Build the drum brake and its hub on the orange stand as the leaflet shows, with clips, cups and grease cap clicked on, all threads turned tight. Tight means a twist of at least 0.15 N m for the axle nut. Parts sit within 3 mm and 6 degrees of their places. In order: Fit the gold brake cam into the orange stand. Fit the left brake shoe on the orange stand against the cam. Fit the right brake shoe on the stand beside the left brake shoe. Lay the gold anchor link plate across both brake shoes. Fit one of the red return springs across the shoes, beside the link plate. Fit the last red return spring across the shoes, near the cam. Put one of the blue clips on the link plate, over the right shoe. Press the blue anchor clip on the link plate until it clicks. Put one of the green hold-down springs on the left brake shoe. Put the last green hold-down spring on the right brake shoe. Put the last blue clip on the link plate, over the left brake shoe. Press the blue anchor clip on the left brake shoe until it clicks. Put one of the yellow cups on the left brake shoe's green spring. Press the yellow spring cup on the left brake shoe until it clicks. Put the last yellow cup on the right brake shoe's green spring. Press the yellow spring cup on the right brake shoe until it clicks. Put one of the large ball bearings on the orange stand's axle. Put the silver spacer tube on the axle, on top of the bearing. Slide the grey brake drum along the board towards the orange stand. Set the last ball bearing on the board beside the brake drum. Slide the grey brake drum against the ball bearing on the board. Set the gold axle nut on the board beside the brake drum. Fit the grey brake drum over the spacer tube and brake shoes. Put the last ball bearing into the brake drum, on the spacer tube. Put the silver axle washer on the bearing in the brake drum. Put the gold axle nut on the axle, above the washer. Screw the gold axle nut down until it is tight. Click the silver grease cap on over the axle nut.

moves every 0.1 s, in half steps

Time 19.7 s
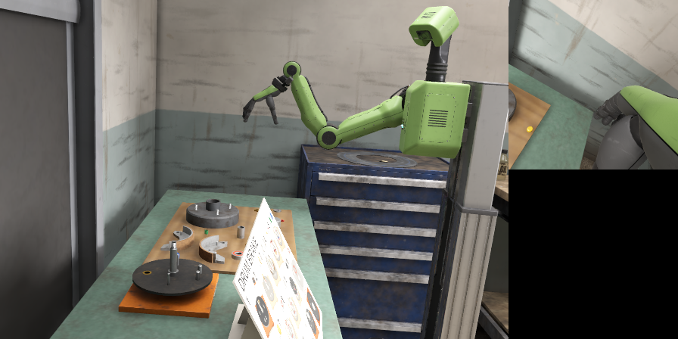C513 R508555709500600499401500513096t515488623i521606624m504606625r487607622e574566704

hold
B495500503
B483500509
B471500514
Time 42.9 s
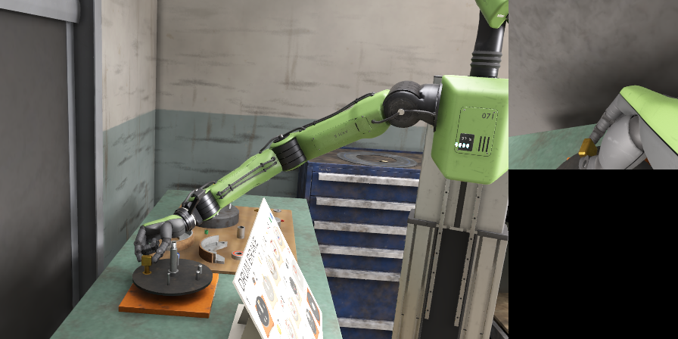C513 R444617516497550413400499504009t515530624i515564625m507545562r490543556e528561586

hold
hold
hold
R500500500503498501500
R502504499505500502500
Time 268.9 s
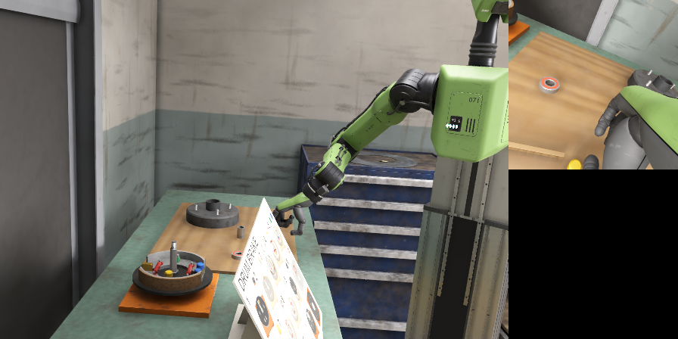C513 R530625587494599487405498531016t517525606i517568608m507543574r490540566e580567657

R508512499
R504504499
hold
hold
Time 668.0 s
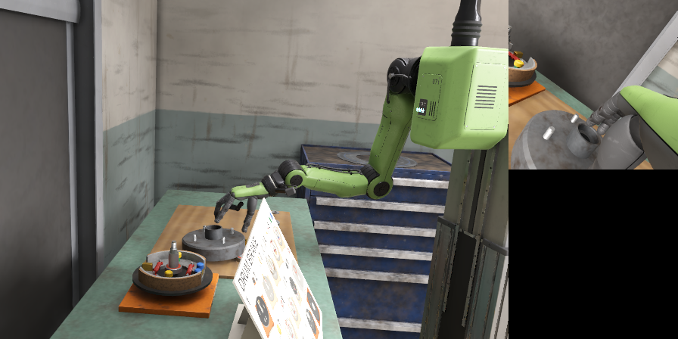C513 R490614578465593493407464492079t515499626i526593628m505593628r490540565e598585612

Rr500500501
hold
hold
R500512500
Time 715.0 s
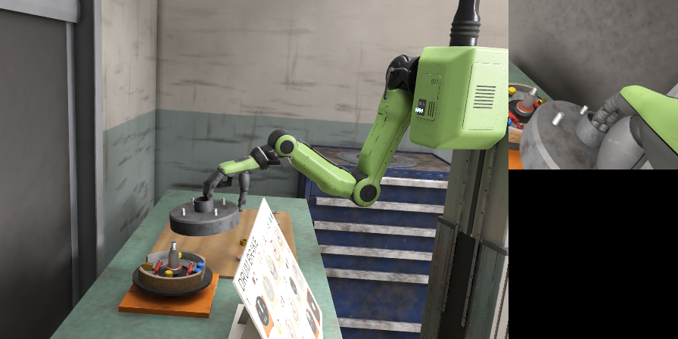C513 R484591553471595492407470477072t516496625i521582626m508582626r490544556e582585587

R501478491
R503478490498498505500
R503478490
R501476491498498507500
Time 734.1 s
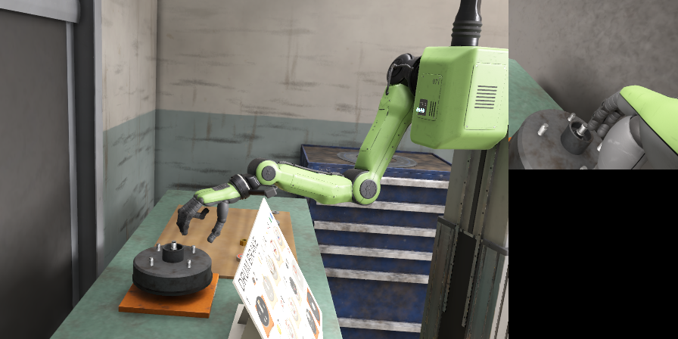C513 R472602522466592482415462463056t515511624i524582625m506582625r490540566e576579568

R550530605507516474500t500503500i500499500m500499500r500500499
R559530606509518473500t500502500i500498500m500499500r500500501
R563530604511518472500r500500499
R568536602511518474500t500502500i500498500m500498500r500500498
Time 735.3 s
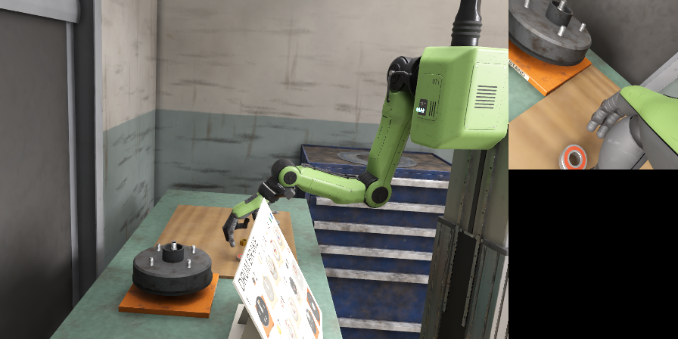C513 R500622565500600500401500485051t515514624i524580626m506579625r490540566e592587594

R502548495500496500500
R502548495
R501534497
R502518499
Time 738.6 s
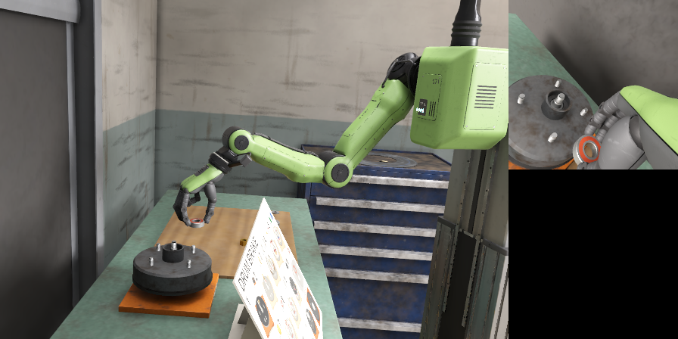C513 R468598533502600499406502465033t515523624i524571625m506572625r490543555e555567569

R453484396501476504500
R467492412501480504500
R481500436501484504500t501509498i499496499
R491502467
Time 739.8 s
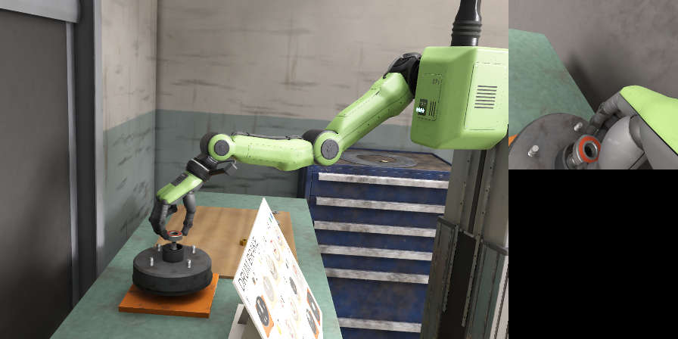C513 R459599513499600500414499449033t515523624i524571625m506571625r490543555e546552558

R500518500m500495499
R502530499
R500526500t501509498i499496499
R500516500
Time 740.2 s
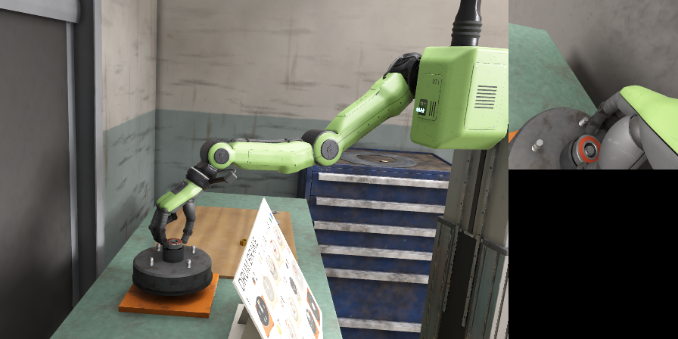C513 R459604513499600501414499449033t515523624i524571625m506572625r490543555e546552558

Rm500496498
Rm500495498
Rt501511498i499495499
R500500500t501513497i499494499m499494498
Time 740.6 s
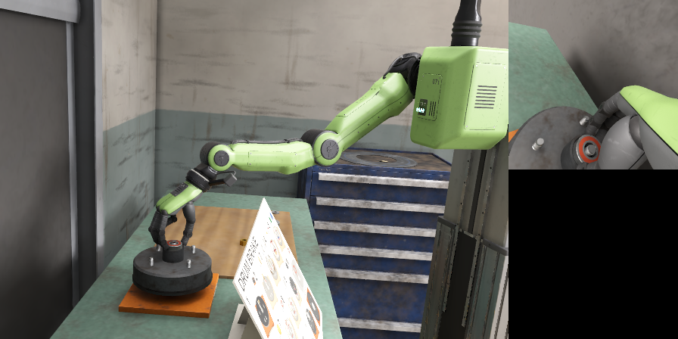C513 R459605513499600501414499449033t515523624i524571625m506571625r490543555e546552558

Rt501510498i499495499m500495499
Rt500503500i500498500m500498500
Rt500499500i500501500m501501500
Rt500498500i500502500m500502500
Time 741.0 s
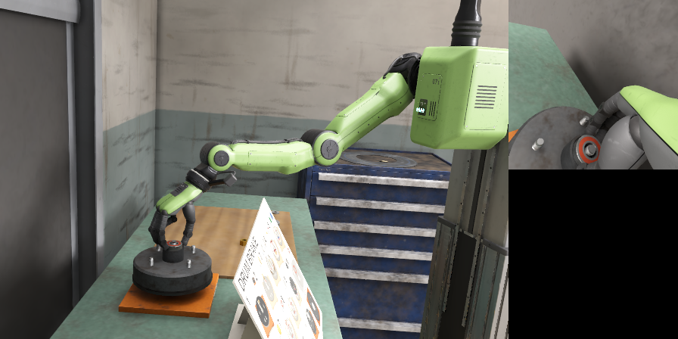C513 R459605513499600501414499449035t515522625i524571625m506572625r490543555e546552558

Rt500497500i500504500m500504500
hold
Rt500497500m500501500r500499502
Rr500499505
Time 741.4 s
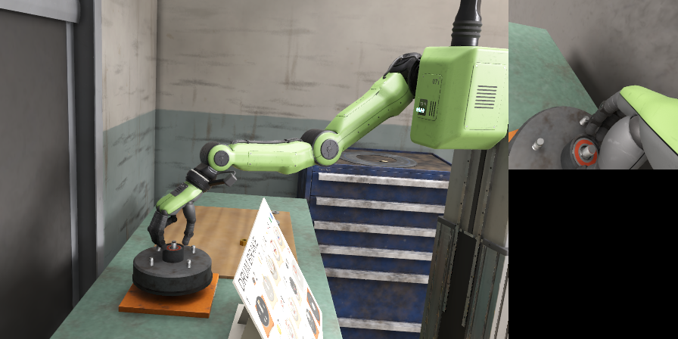C513 R459605513499600501414499449042t515519625i524575625m506576625r490543556e546552558

Rt500499500r500499505
R500496500r500499505
R498490501m500501500r500499505
R498486501r500499504
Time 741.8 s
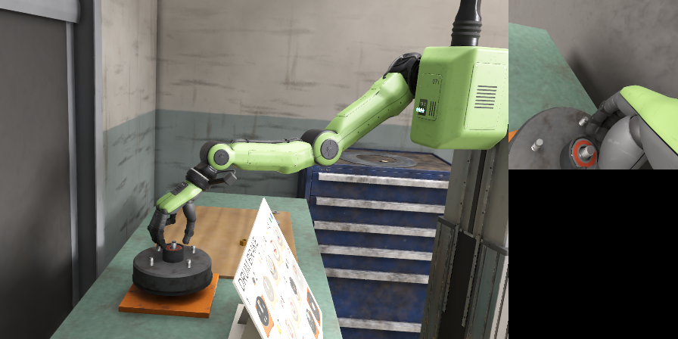C513 R459604513499600501414499449043t515518625i524575625m506575625r490541563e546552558

R500482500r500499503
R500488500
hold
hold
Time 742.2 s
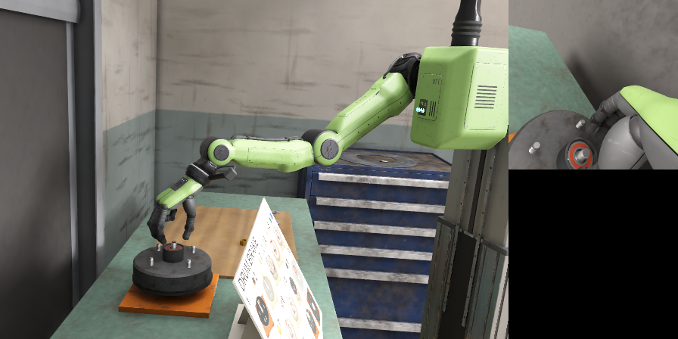C513 R459601513499600501414499449043t515518625i524575625m506576625r490540566e546552558

R500482517499504498500
R500466539499510498500
R503472572499518496500
R507488600500526494500
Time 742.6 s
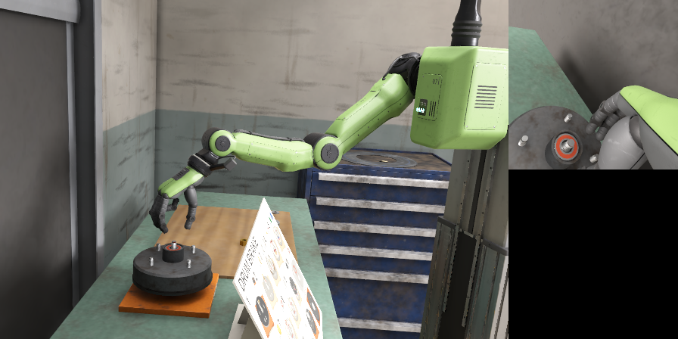C513 R459597522500600500411500455043t515518625i524575625m506576625r490540566e547556562

R515498614500530494500
R521502614502530495500
R530502613502530495500
R537500610503530497500
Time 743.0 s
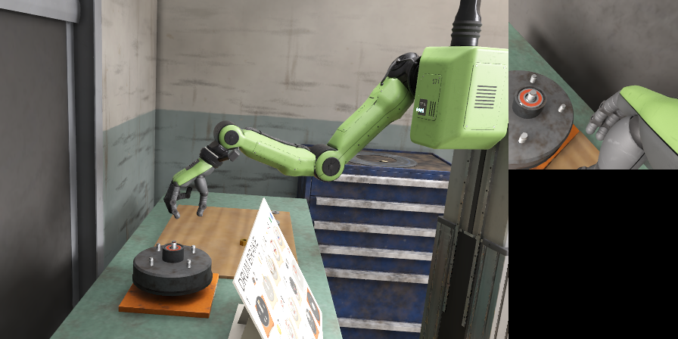C513 R464596546504600500403504477043t515518625i524575625m506576625r490540566e552566575

R544498607503528497500
R546496600506526498500
R543496582504522499500
R534496560504516499500
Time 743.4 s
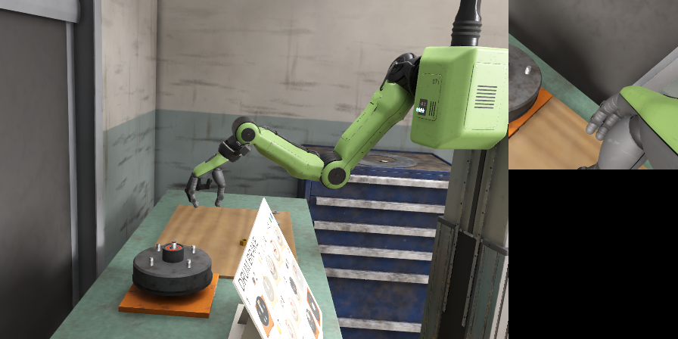C513 R474595567505600502400505496043t515518625i524575625m506576625r490540566e560574589

R519498531504508499500
hold
hold
hold
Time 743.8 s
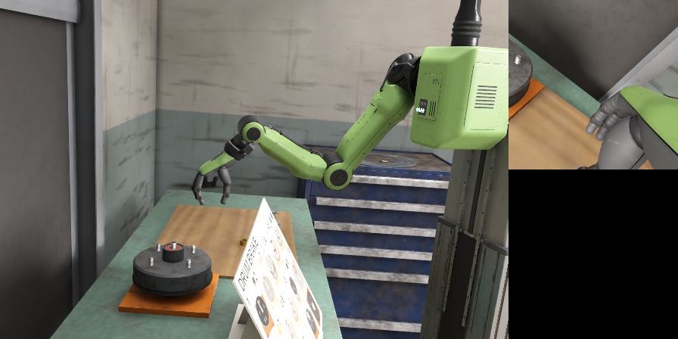C513 R476595571505600503400505500043t515518625i524575625m506576625r490540566e562575592

R500494500
R500480500e500482500
R500464500e500464500
R500456500e500456500
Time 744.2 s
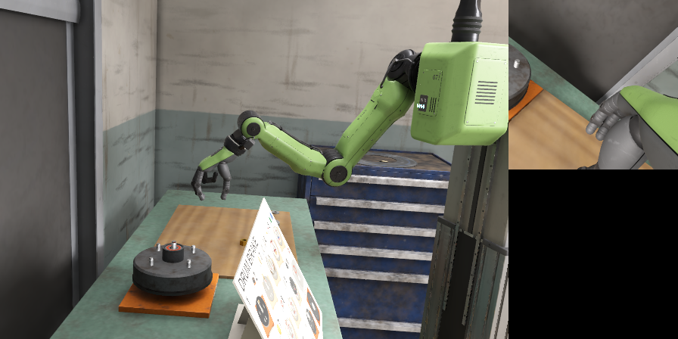C513 R476592571505600503400505500043t515518625i524575625m506576625r490540566e561571592

R500456500e500458500
R500462500e502460499
R500476500e503470501
hold
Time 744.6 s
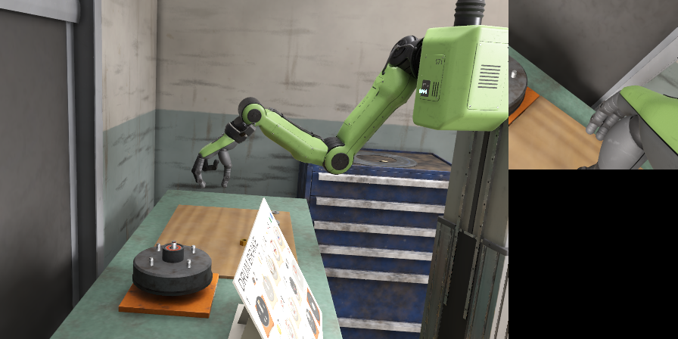C513 R476583571505600503400505500043t515518625i524575625m506576625r490540566e562563592

hold
hold
hold
B500500501
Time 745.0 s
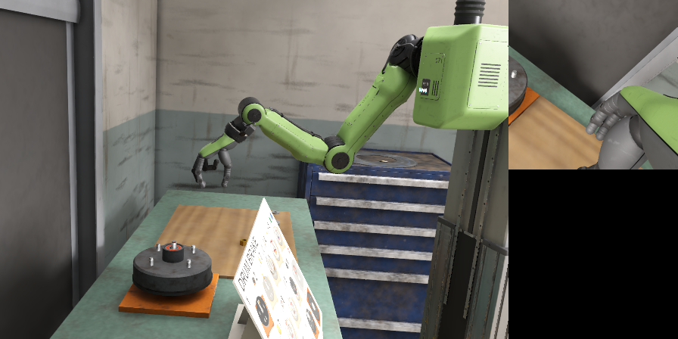C513 R476583571505600503400505500043t515518625i524575625m506576625r490540566e562562592

B500500510
B500500526
R499500496 B500500543
R500500494500500500500 B500500551
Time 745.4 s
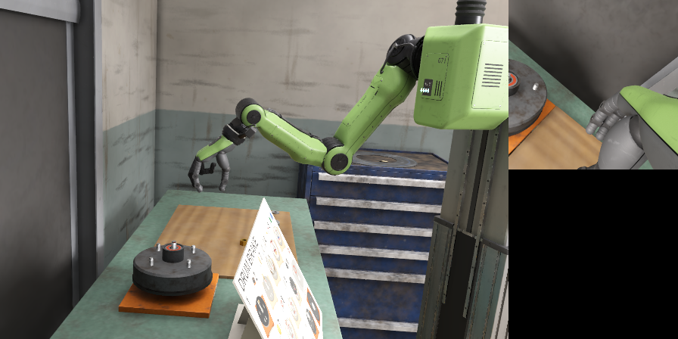C513 R475583556505600503401505491043t515518625i524575625m506576625r490540566e559562587

B500500548
B500500535
R501498504 B500500517
R500500506
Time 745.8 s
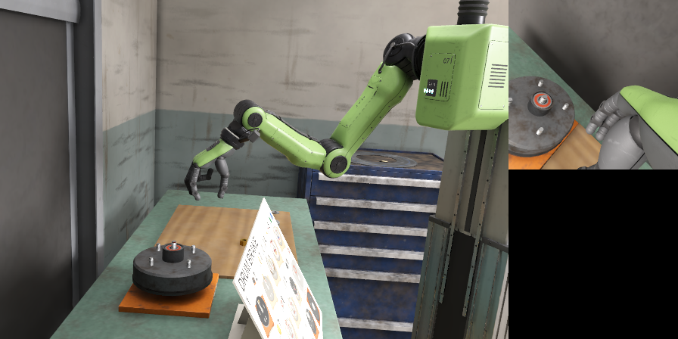C513 R476583542505600504402505482043t515518625i524575625m506576625r490540566e556562578

R500500504
hold
hold
hold
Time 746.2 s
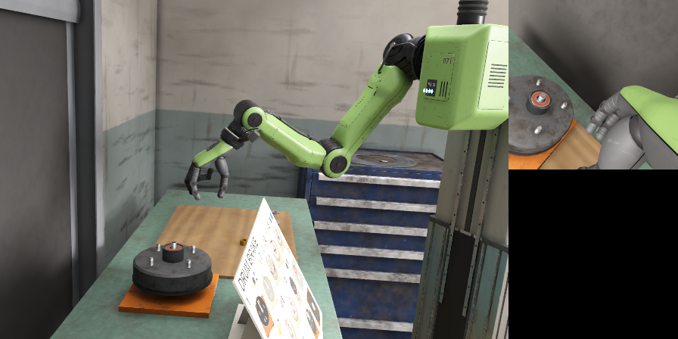C513 R476583542505600504402505482043t515518625i524575625m506576625r490540566e556562578

Ri500501500m500499500
Rt500494501i499508502m499492497
Rt500483501i496519501m499478482
Rt500475500i493524499m499471463
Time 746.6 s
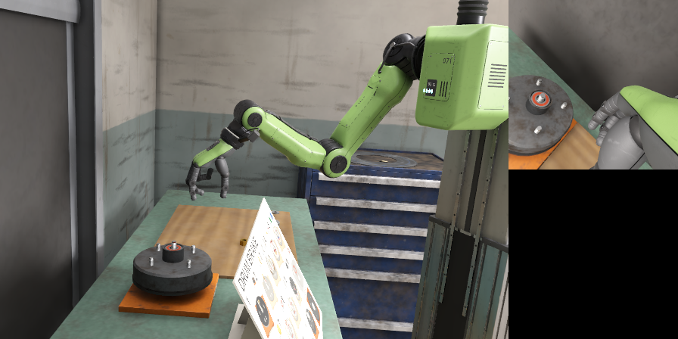C513 R476583542505600504402505482053t515506626i521590627m505558613r490540566e556562578

Rt500477498i494520497m501479457
Ri495511497m501491474
Rm501499488
Rm500500495
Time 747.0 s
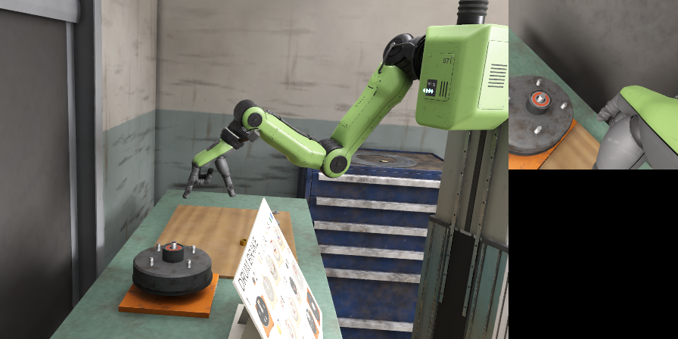C513 R476583542505600504402505482071t515488623i515605624m506544577r490540566e556562578

hold
R505510513501506497500t500511501i500493501
R514530540502516495500t500516501i500489502
R521546563503524492500t500514498i500487501
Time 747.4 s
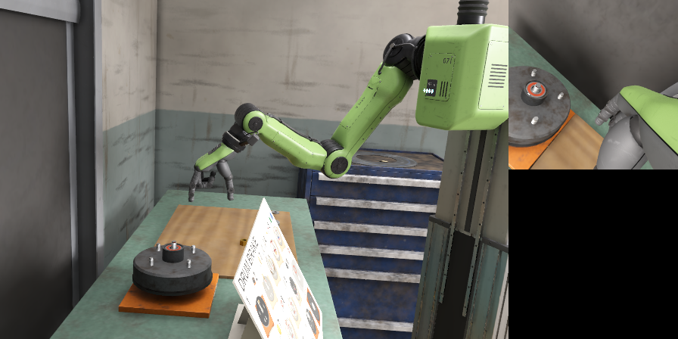C513 R477586546507600504401507488058t515498624i515598625m506544575r490540566e557563581

R525552574503528492500t500510493i500487493
R530552581503530492500t501511486i500489489
R535554589505534491500t501510485i501489483
R539554599507536491500t501510489i501490488
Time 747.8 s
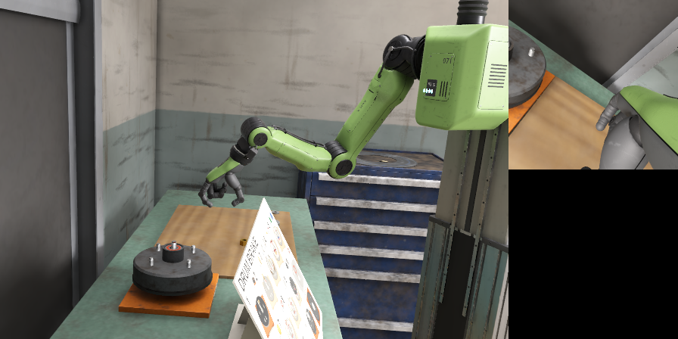C513 R485599566515599505402514515031t516515609i516578610m506544575r490540566e564566594

R543552603508538493500t499503497i500499501
R544548605509538496500t500511497i501493499m500500497r500500498
R544542607510536498500t500503499i501496497m500500499r499500500
R547536608513536499500t501508497i502489493m500500498r500500499
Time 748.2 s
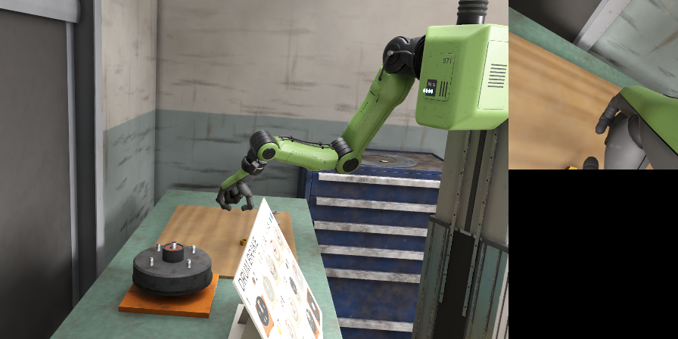C513 R495609589519598507411514542020t516523606i517571607m506544573r490540565e572566610

R550530609513536501500t500497500i499501499m500500502r500500501
R550524609515536505500i499503501
R548520610516536507500r500500501
R548514612516534509500
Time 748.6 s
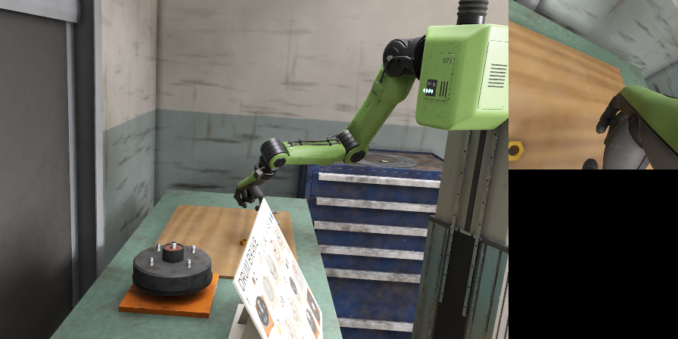C513 R505615613518598512425506566023t516521606i517573607m506544575r490540566e580561627

R548508612517532510500
R548502612517530515500
R547496613517528517500
R547490613518526519500
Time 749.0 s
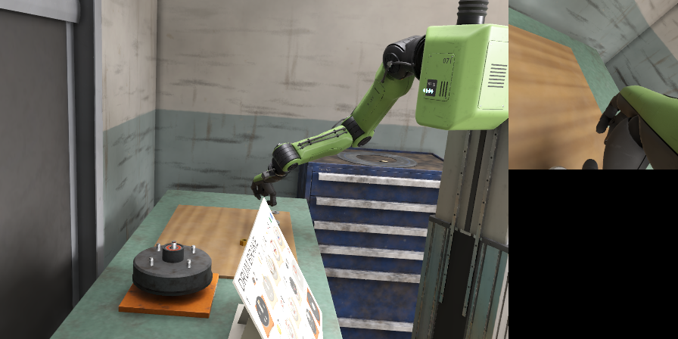C513 R516615638510597521442488581023t516521606i517573607m506544575r490540566e586551643

R542484612518524523500
R538482614515520528500
R537482616512516530500
R531494612503508529500
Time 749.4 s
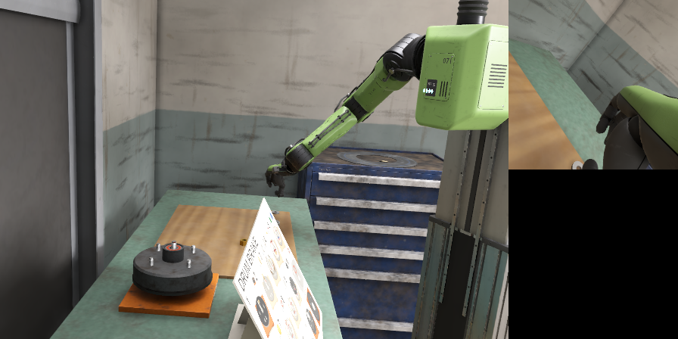C513 R523612661495595530456471585023t516521606i517573607m506544575r490540566e589532657

R525516602487498527500
R522538582470490516500
R518560551458482504500
R515566522459480495500
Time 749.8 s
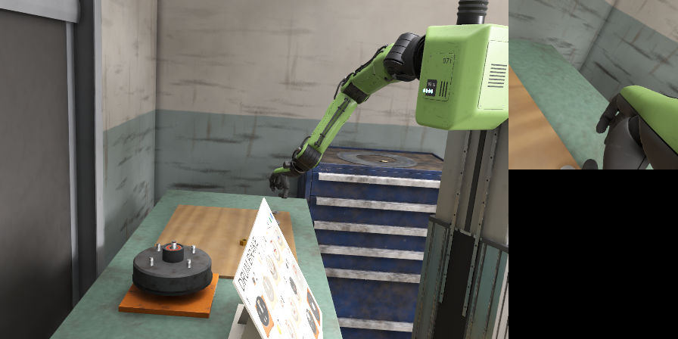C513 R527622678484598505452487587023t516521606i517573607m506544575r490540566e587517664

R515554500465480494500
R510532492477484496500
R504514494
hold
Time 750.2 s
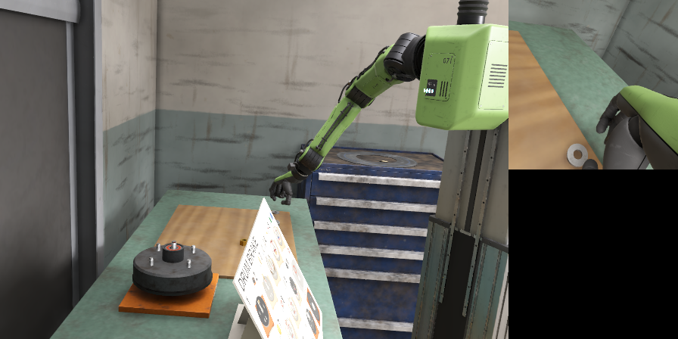C513 R529628677486599491444500583023t516521606i517573607m506544575r490540566e591520663

R499500498500500500500
hold
R497510499500496500500
R490530497500488500500
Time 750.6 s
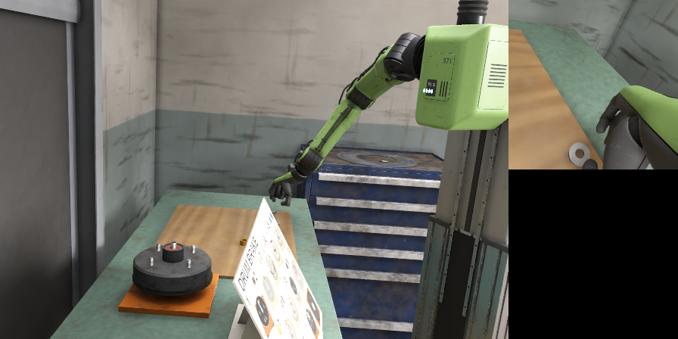C513 R528629677486599490442500581023t516521606i517573607m506544575r490540566e592521663

R487544494500486500500
R491542495500490500500
R494530496500494500500
R497514499
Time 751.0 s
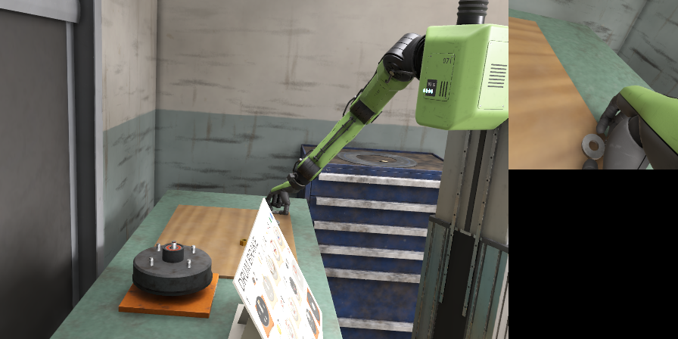C513 R527637676487599489436500577023t516521606i517573607m506544575r490540566e596533658

hold
hold
Rt501505500i501495500
hold
Ri501495500
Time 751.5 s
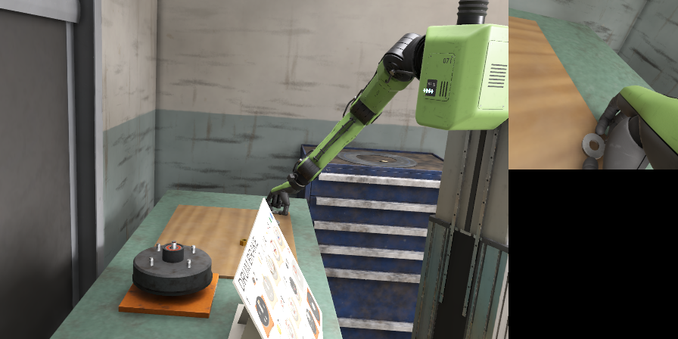C513 R527637676487599489436500577020t517523606i517570607m506544575r490540566e596533658

Ri500495500
Rt500501500
Rt500502500
Rt500499500i500499500
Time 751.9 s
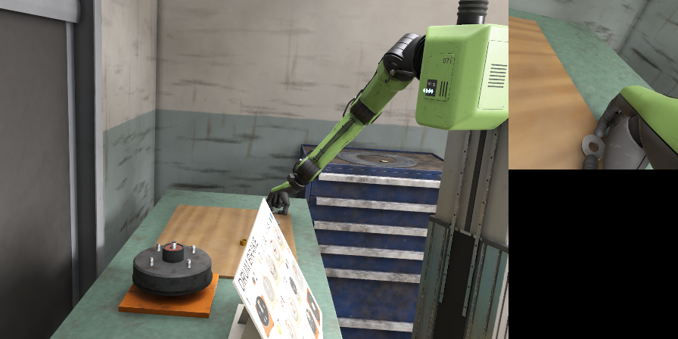C513 R527637676487599489436500577014t517526606i517566608m506544575r490540566e596533658

Rt500502499i501496498m500500498r500500499
Rt500505498i501494497m500500497r500500497
Rt500507498i501493497m500500497
Rt501508497i501492497m500500497r500500497
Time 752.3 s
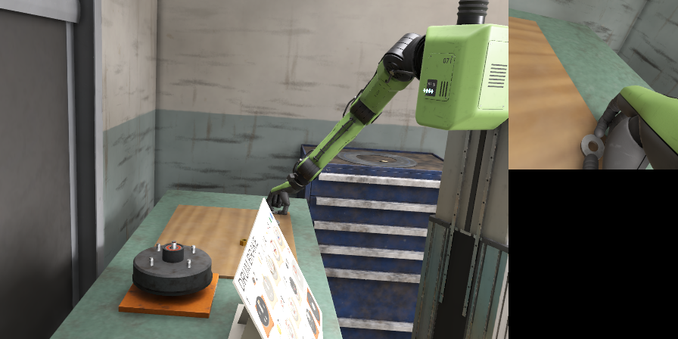C513 R527637676487599489436500577013t517526606i518565607m506544572r490540563e596533658

Rm500500497r500500497
Rt501507497m500500497
Rm500500497r500500497
hold
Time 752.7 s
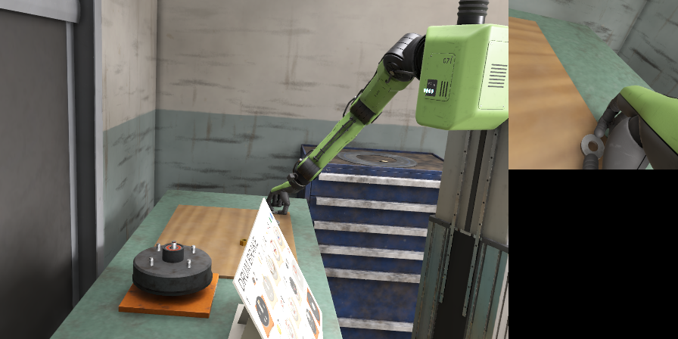C513 R527637676487599489436500577013t517527607i517565607m506544568r490540560e596533658

R498494501m500500497r500501497
R497476503502504499500
R494454507509514501500m500500497r500501498
R488434509521528505500
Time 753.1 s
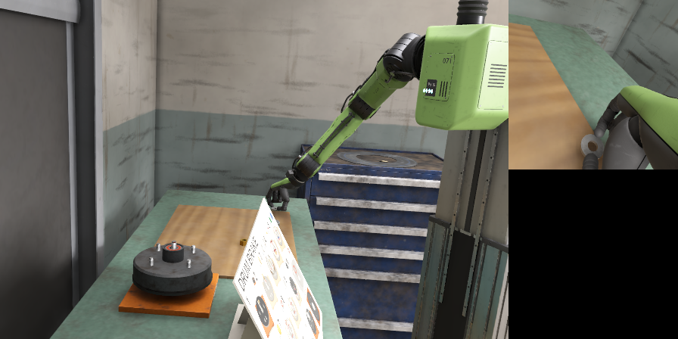C513 R526632677486599493440498580013t517527607i517565607m506544565r490542557e594528660

R485420506532536509500
R486410493537540513500m500501499r500501499
R482422471537538511500
R474446439529532502500
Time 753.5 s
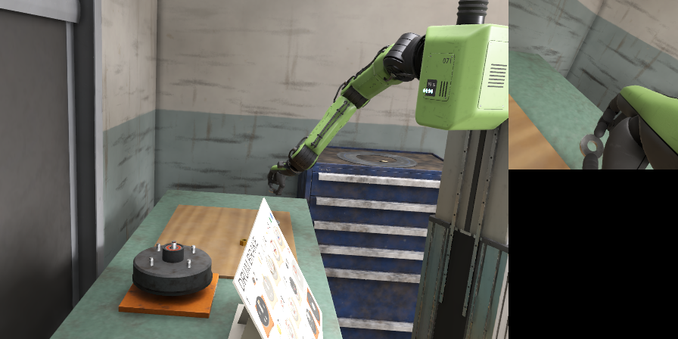C513 R522614676480595522465472589013t517527607i517565608m506545563r490543556e588522662

R464480415513522489500
R457518401495506476500
R452542394483492474500
R449548393478484476500
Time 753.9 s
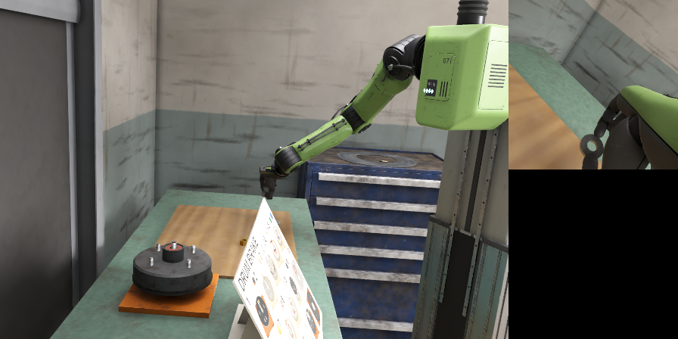C513 R514616656495597523468476592013t518527607i517565608m506545563r490543556e586543649

R447544392477478481500
R446538390477476485500
R445530388478474487500
R444524386479472489500
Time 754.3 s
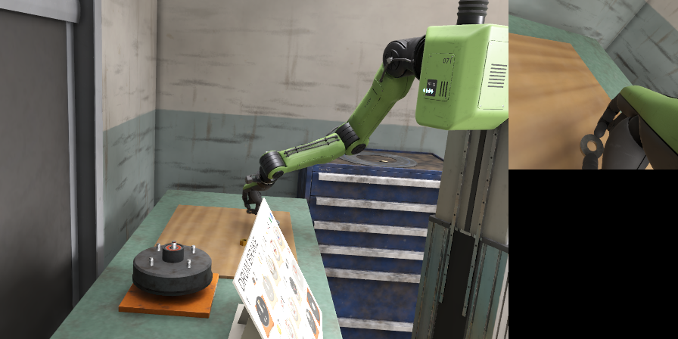C513 R504624635504600509453494588013t518527607i517565608m506545563r490543556e580557633

R446516386482470492500
R446508386483470494500
R446502386483468496500
R446496384484468498500
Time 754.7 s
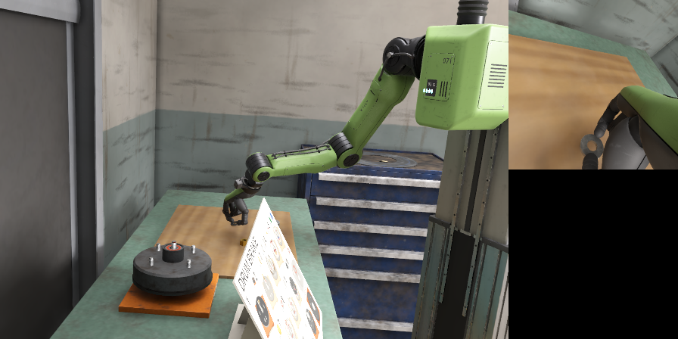C513 R491627607511599495432511572013t518527607i517565608m506545563r490543556e572564617

R447490383485468500500
R449484382487468501500
R452480384487468501500
R454474385489466504500
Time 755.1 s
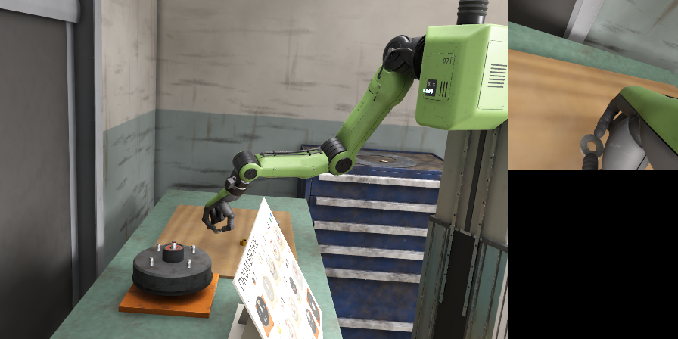C513 R480624581513598488417518552013t518527607i517565608m506545563r490543556e564565600

R456468384490466506500
R457464386491466506500
R459460385492466507500
R463456384493466509500
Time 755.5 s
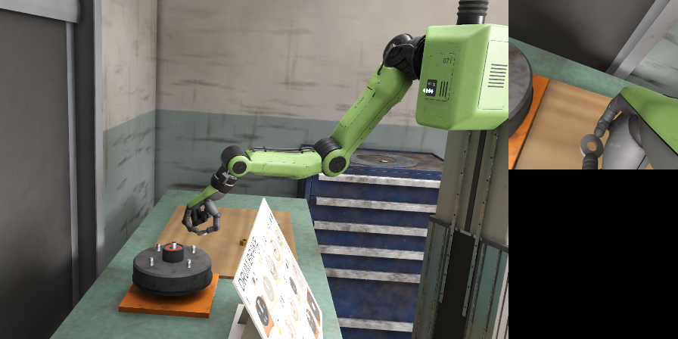C513 R470616556513598485405516528013t518527607i517565608m506545563r490543556e557563585

R465454385494466511500
R468452386494466511500
R470450387494466513500
R473450384495466515500
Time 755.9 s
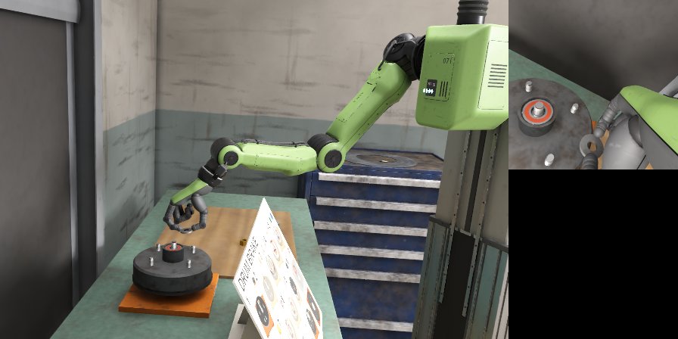C513 R463605531508598484400509501013t518527607i517565608m506545563r490543556e550557570

R480466396497470514500
R487496423498478512500t499507496i501492498
R495514455498486507500
R500512483
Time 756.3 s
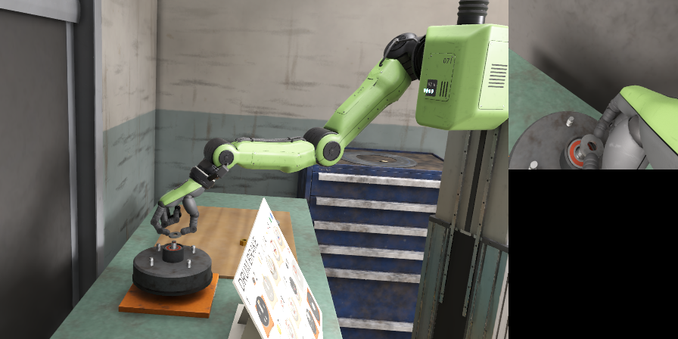C513 R459602515504599484401501484013t517527607i517566609m506545563r490543556e547552561

Rt500505497i502492497
Rt500504498i501493497
hold
R500500500496500506500t500503498i501494497
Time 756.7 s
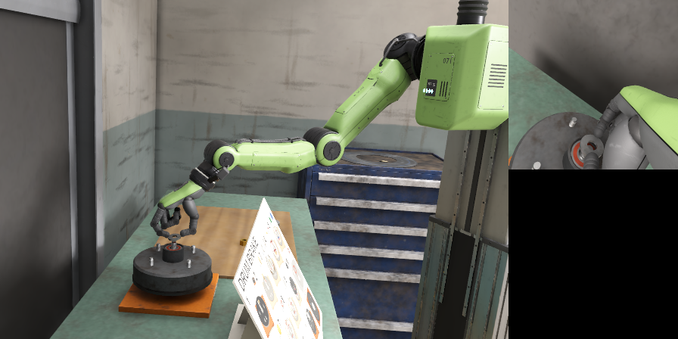C513 R460603514503599483401500483013t517528606i517566609m506545563r490543556e547552560

R498502501491502516500
R499504503490502519500t500502498
R501502504494500511500
R501506502
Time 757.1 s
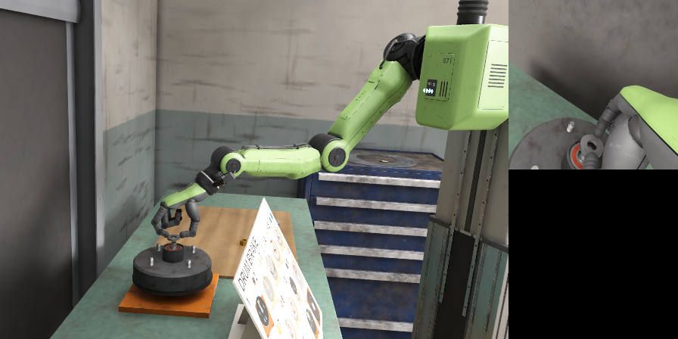C513 R459604514493597478402489484013t517528606i518566609m506545563r490543556e552556563

R499514498
R499522498
R500524500
R500520500
